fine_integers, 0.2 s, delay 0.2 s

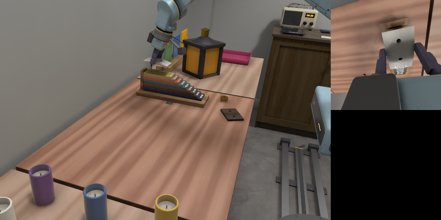R 739 -27 143, 31 0 -95, 0 -100 1, 56. Base. Camera 357 950 459, 28 -85 -44, -94 -34 5
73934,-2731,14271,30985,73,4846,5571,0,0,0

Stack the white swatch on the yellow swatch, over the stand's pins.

73948,-2785,14044,30990,54,4857,5176,0,-22,0
